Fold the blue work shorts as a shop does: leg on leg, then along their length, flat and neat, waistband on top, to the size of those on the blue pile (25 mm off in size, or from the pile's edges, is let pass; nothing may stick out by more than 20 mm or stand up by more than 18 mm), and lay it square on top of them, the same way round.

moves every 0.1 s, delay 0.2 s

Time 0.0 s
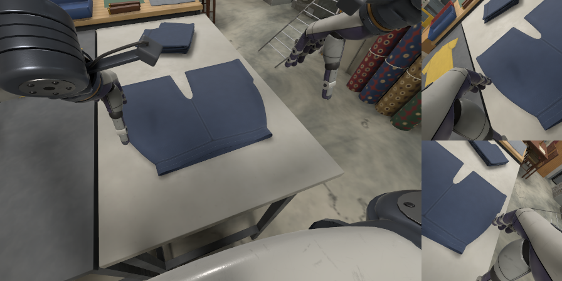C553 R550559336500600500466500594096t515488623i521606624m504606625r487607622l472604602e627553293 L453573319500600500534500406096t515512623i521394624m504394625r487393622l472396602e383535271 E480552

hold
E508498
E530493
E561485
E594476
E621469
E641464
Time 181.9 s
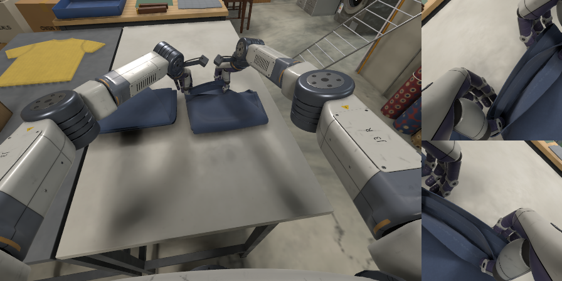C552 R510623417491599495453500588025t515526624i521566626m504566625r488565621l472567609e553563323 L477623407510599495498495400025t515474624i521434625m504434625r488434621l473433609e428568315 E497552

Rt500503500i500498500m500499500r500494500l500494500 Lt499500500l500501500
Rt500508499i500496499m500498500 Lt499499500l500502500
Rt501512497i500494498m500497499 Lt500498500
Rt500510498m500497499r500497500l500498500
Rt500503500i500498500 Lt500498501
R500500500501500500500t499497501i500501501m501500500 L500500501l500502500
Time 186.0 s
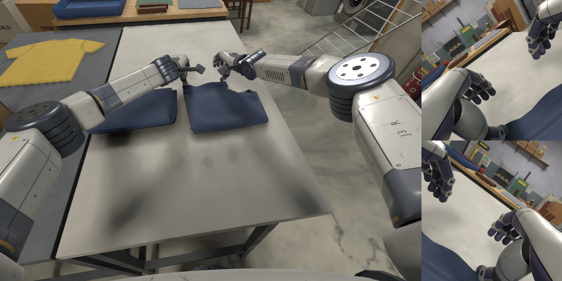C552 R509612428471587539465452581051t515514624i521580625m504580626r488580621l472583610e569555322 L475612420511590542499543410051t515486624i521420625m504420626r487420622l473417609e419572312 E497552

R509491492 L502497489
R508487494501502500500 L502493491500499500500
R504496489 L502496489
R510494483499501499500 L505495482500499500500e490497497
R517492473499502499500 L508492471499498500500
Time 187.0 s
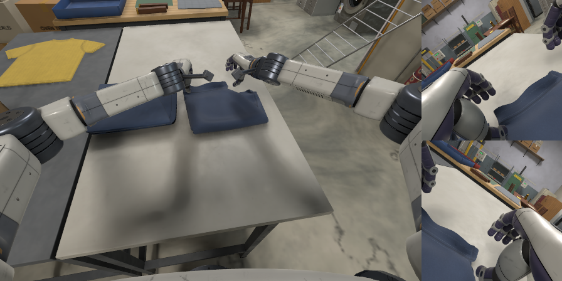C552 R520606411474588540469453583052t515513624i521580625m504580625r488580621l472583610e598563311 L480606401509590543503543410052t515487624i521420625m504420625r487419622l473417609e409573307 E497552

R521504463498502499500 L513503462500498500500
R521505462498502499500 L513505462500497500500
R519506463498502500500 L513507463499497500500
R519509464498502500500 L513508464499498500500e506508500
R519510464498502500500 L514510464499498501500e508508501
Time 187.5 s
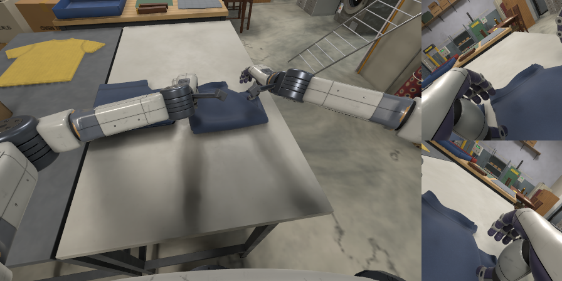C552 R531606391477589539473456585052t515513624i521580625m504580625r488580621l472583610e615565298 L486606381507590544508543410052t515487624i521420625m504420625r487419622l473417609e407577305 E497552

R517509469 L512509470
R513507477499501499500 L509507477499498500500
R507505487 L505505487
L502503495500500500500
L500501500
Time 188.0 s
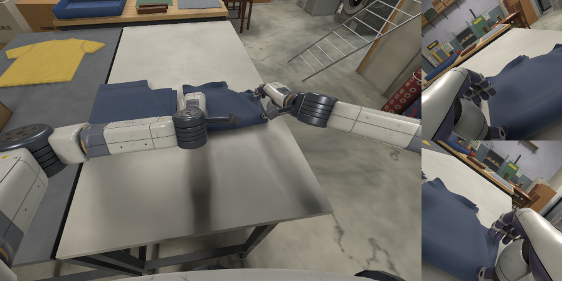C552 R542610372478590538476458587052t515513624i521580625m504580625r488580621l472583610e625566285 L492611362505590543512542410052t515487624i521420625m504420625r487419622l473417609e410582305 E497552

hold
hold
R500502500 L500502500
R500505500 L500505500
R500509499 L500509500
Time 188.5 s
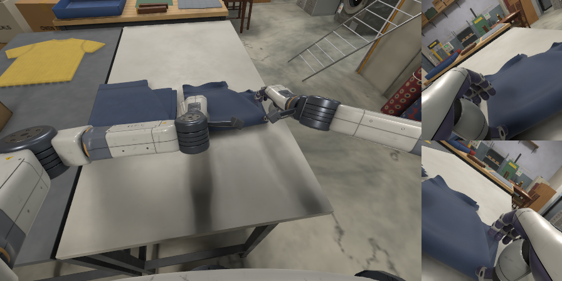C552 R542611371479590537476458587052t515513624i521580625m504580625r488580621l472583610e626566284 L493611361505590543512542410052t515487624i521420625m504420625r487419622l473417609e411582305 E497552

R500512499 L500512500
R500514499 L501513500
R500514500 L501513500e501503499
R500514500 L500514500
R500514499e499504500 L500514500
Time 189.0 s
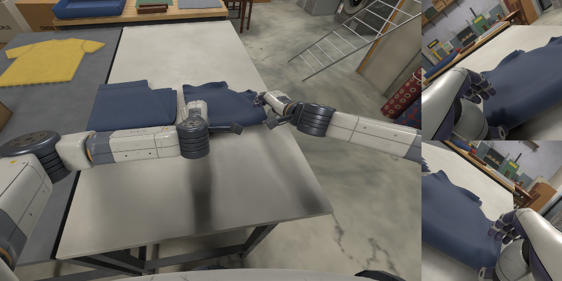C552 R542616371479590537476458588052t515513624i521580625m504580625r488580621l472583610e626569283 L493616361505590543512542410052t515487624i521420625m504420625r487419622l473417609e411585304 E497552

R500512499e499503500 L500512499
R500509499e499503500 L500508500
R500506499500500501500 L500505500
R500503500
R500502501500500500500
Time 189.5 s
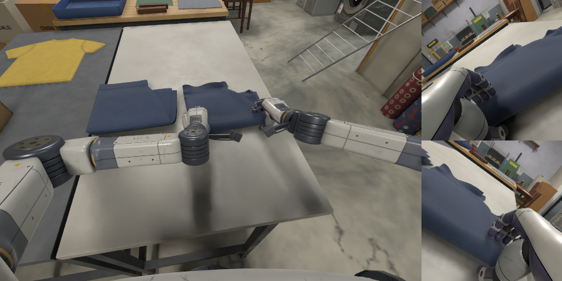C552 R542623370479590538476458587051t515514624i521580625m504580625r488580621l472583610e625572284 L493623361505590543511542410052t515486624i521420625m504420625r487419622l473417609e411587303 E497552

Rt501498500
Rt500502500i500498500m500497500r500498500l500499500 Lt500498500i500502500m500503500r500502500l500502500
R500503501t500505500i500495500m500495500r500495500l500497500 L500502502t500495500i500505500m500505500r500505500l500505500
R499503503m500495499l500497500 L499502503m500505500
Rt500504500i500495500m500495499r500495500l500497500 L499502503t500496500i500505500m500505500r500505500l500505500
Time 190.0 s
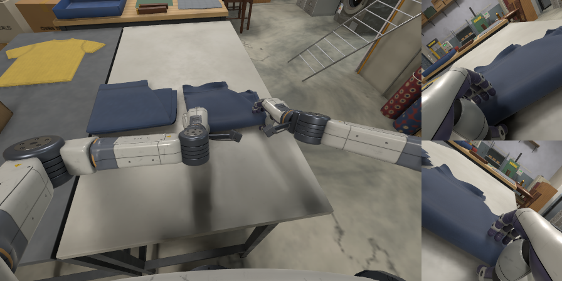C552 R542623370478590537476458587048t515516624i521579625m504579626r488579621l472582610e625572284 L493623361505590543512542410049t515485624i521421625m504421626r488420622l473418609e411587303 E497552

R499502503t500503500i500496500m500495500r500495500l500497500 L499502503500499500500t499497500i500505500m500505500r500505500l500505500
R500502503i500496500r500495500l500497500 L499502503t499497500i500505500m500505500r500505500
R500502504t500503500i500496500m500496500r500495500l500497500 L500502503t499497500i500505500m500506500r500505500l500505500
R499502504i500496500m500495500r500495500l500497500 L499502504t500497500i500505500m500506499r500505500l499505500
R499502503t499502500i500496500m500495500r500495500l500496500 L499502504t500497500i500505500m500506499r500505500
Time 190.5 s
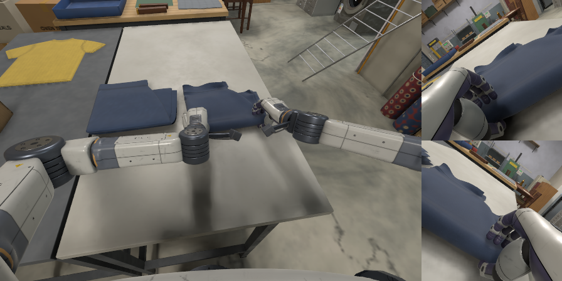C552 R542624372478590537476458587035t516522624i521572625m504572625r488571621l472577610e624572284 L493624362505590543512542410035t515478624i521429625m504428626r488429622l473426609e411588303 E497552

R499503503t499502500i500496500m500495500r500495500 L499502503t500497500i500505500m500506499r500505500l500505500
R500503504t499502500i500496500m500495500r500495500l500496500 L500503503t500502500i500505500m500505500r500505500l500505500
R500503504t499502501i500496500m500495500r500495500l500496500 L500503504i500505500m500505500r500505500l500505500
R500503504t499498501i500496500m500495500r500495500l500496500 L499503504i500506500m500505500r500505500l500505500
R499504504i500495500m500494499r500495500l500495500 L499504504i500506500m500506500r500505500l500505500
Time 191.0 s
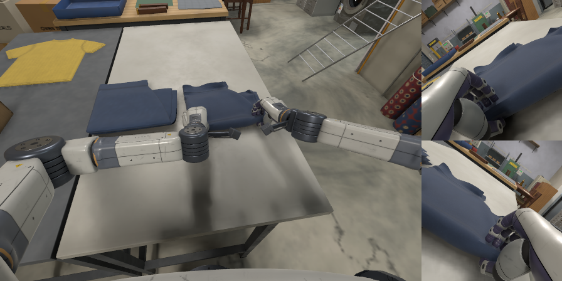C552 R542624373478590537476458587025t516526624i521566625m504565626r488563621l472572610e624573285 L493624364505590543512542410025t515476624i521436626m504435625r488436622l472434609e411588303 E497552

R500504504i500495500m500494499r500495500l500495500 L499505504i500506500m500506500r500505500l500505500
R500505505i500495500m500494500r500495500l500494500 L499505504i500507499m500506499r500506500l500505500
R500506505i500495500m500495500r500495500l500494500 L499506504i500507499m500507499r500506500l500505500
R500506504i500494500m500494500r500495500l501494500 L499506504i500507499m500507499r500506500l500505500
Rt499498500i500494500m500494499r500495500l501494500 Li500506499m500507499r500506499l500506500
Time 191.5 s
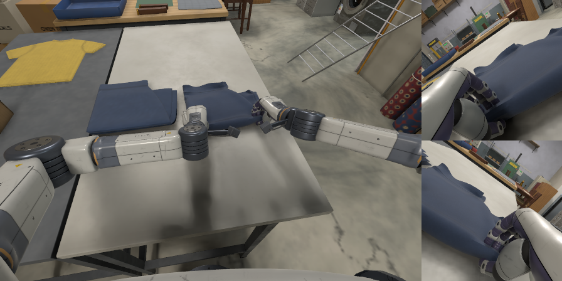C552 R541624375478590538476458587019t516525624i521560626m504558626r488556622l472564610e623573287 L493624365505590543512542410020t516478624i521443626m504441626r487444622l472442609e411588304 E497552

Ri500493499m500493499r500495500l500494500 Li500507499m500507499r500506499l500506500
Ri500492499m500493499r500495500l500494499 Lm500507499r500505500l500505500
Ri500493499m500493499l500494499 Li499506499m500507499
Ri500493498l500494500 Lt499491499i499505498m500504498
Rt500509499i499495498m501496498r500498499 Lt500482497i499509496m501506496
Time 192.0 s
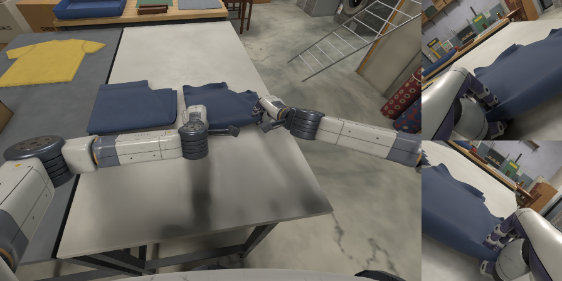C552 R541624375478590538476457587014t516523624i522553626m503552627r487549622l472554609e623573287 L493624366505590543512542410016t516479624i522449626m504448627r487452622l472450610e412588304 E497552

Rt500517497i499492497m501494497 Lt501475494i499513495m501507495
Rt501524494i498489496m501493496 Lt501477494i498513495m501507496
Rt501522494i498488495m501492496 Lt501478494i497514494m500508497
Rt501520494m501491496 Lt501478494
R501505501i499487494 L499504502499500501500t501478494i500514494m500508497
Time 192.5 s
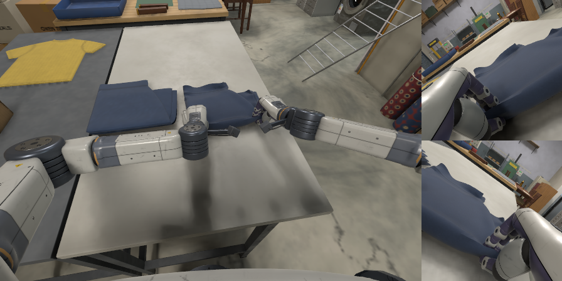C552 R541624375478590538476457587005t516530624i521550626m504550626r487547622l472549609e623573287 L493624366505590544512543410008t516474624i521450625m504450625r487453622l472451609e412588303 E497552

R501502501t501520494i500486494 L499501502t501477493m501508496
R501498502 L499497502
R500493502 L499492501i495512495
R500488501 L499488501t500477493m501507497
R500486501 L500486502e499490504
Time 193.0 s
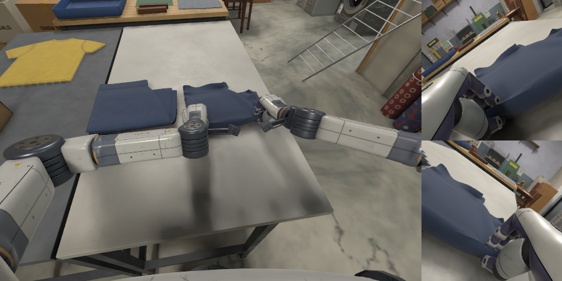C552 R541623375478590538476458587004t516531624i519550625m504549626r487547622l472549609e623573286 L492623365505590543512542410005t517472624i526452625m503452626r487453622l472451609e412587303 E497552

R500485502t501520493 L500486502
R500486503 L499486502
R500486504 L499486503
R499487504 L499486504
R499487504 L499487505
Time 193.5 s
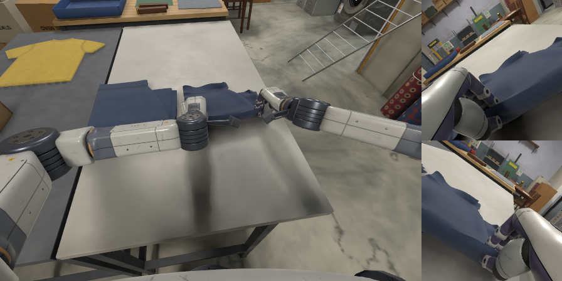C552 R541616376478590537476458587003t516531624i519550625m504549626r487547621l472549609e623569287 L492616366504590543512542410005t516471624i524452625m503452626r487453622l472451609e411583305 E497552

R499487505 L499487505
R499489505e499491504 L499489505
R499491504 L499491504
R500494502 L499494502
R500498501
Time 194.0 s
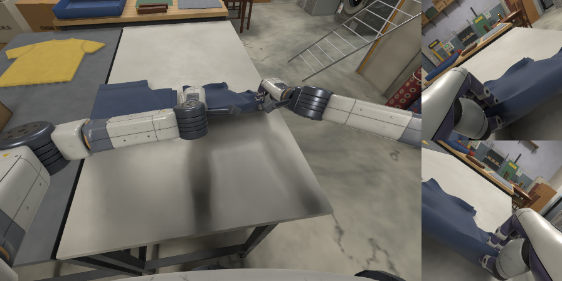C552 R540609378478590537476458587003t516531624i519550625m504549626r487547621l472549609e623566289 L492609369504590543512542410005t516471624i524452625m503452626r487453622l472451609e411580306 E497552

hold
hold
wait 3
R500494502 L499494502
R499488504 L499488504e499491503
R498481508 L498482508e498487504
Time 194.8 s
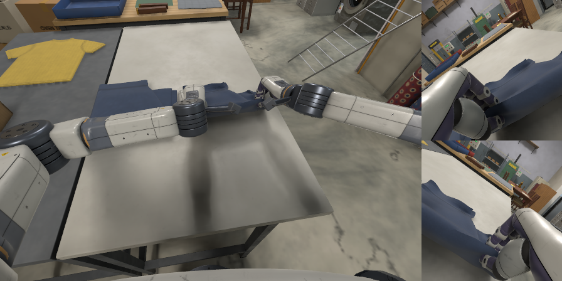C552 R540608379478590538476458587003t516531624i519550625m504549626r487547621l472549609e623565289 L491608369504590543512542410005t516471624i524452625m503452626r487453622l472451609e411580306 E497552

R497478511 L497478511e498486504
R497475513 L496476513
R497476514 L496476514
R497476515 L496476515
R497477516 L496477515
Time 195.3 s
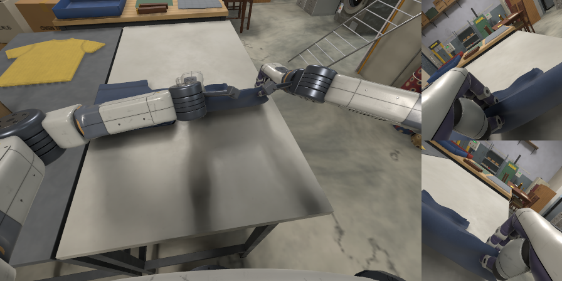C552 R539599383478590537476458587003t516531624i519550625m504549626r487547621l472549609e621560292 L490599374504590543512542410005t516471624i524452625m503452626r487453622l472451609e411574308 E497552

R496478517 L495478517501501500500
R496479518 L495479517e500486503
R496478518e489486511 L495478518e500485503
R496479518 L496479518e504486504
R496479519 L495479519
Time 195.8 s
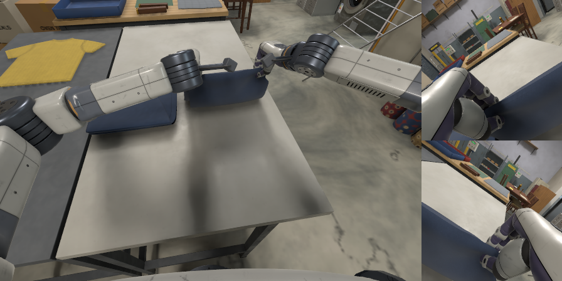C552 R537588391478590537476458587003t516531624i519550625m504549626r487547621l472549609e616554298 L488588382505590543511542410005t516471624i524452625m503452626r487453622l472451609e411567310 E497552

R496480518 L495480518
R496479518 L496480518
R496479517501500500500 L496479517
R496478517 L496477517
R496478517501500500500 L496477517501500500500
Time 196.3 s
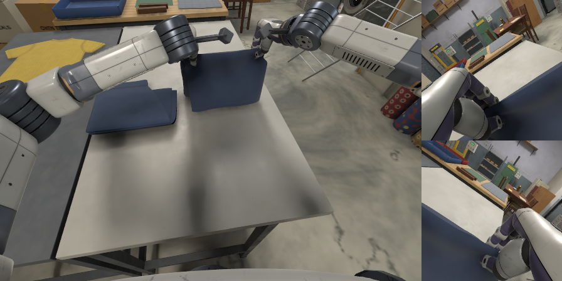C552 R535577401478590537476458587003t516531624i519550625m504549626r487547621l472549609e610548304 L486577392505590543511542410005t516471624i524452625m503452626r487453622l472451609e413561311 E497552

R496478517 L496477517502500500500
R496478516501500500500 L495478516
R496477516502500501500e486488508 L495477516e506485503
R496477516 L496477516501500500500
R497477516 L496477515502500500500
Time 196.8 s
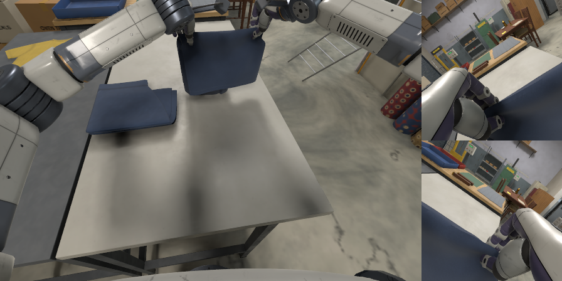C552 R532564411478590538475457587003t516531624i519550625m504549626r487547621l472549609e602544309 L483564402505590544511543411005t516471624i524452625m503452626r487453622l472451609e417555313 E497552

R497478515501500500500 L496479514
R497482512 L497482512
R498487509 L498486509501500500500
L499492504
R500497501
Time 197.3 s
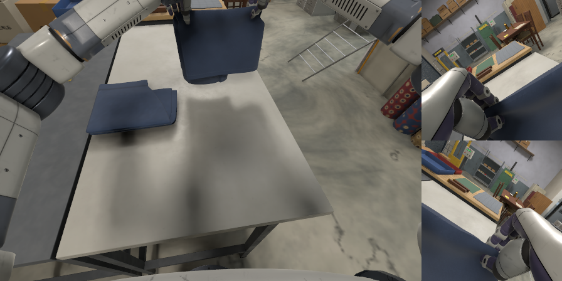C552 R531554419477589540476455586003t516531624i519550625m504549626r487547621l472549609e594539313 L482554409505589545511545411005t516471624i524452625m503452626r487453622l472451609e422548314 E497552

hold
hold
L499500500
hold
hold
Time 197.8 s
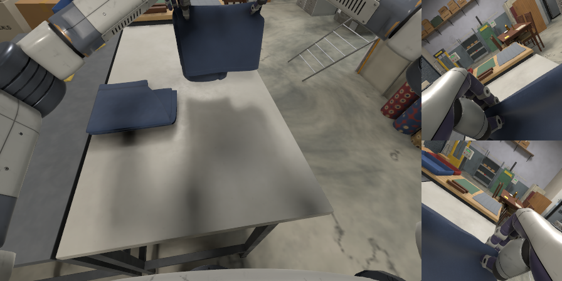C552 R530551421478589540476455586003t516531624i519550625m504549626r487547621l472549609e592538314 L481551411505589546511545412005t516471624i524452625m503452626r487453622l472451609e422547315 E497552

L499499500
hold
hold
hold
hold
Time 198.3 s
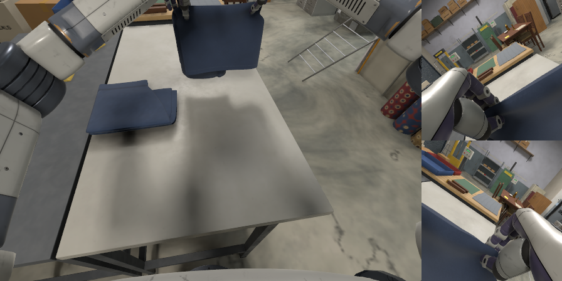C552 R530551421478589540476455586003t516531624i519550625m504549626r487547621l472549609e592538314 L481552411505589546511545412005t516471624i524452625m503452626r487453622l472451609e422547315 E497552

hold
B500507500
B498519500
B496533500
B496545499
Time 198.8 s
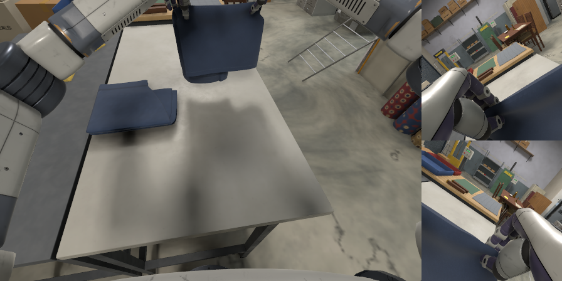C552 R530551421477589540476455586003t516531624i519550625m504549626r487547621l472549609e591538314 L481551411505589546511545412005t516471624i524452625m503452626r487453622l472451609e421547315 E497552

B495554499
B493560499
B493560500
B494557500
B495549499
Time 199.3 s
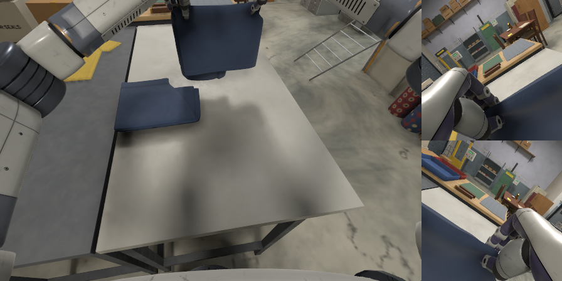C552 R530552421477589540476455586003t516531624i519550625m504549626r487547621l472549609e589538313 L481552411505589546511545412005t516471624i524452625m503452626r487453622l472451609e419547314 E497552

B496539499
B497527500
B499513500
hold
hold
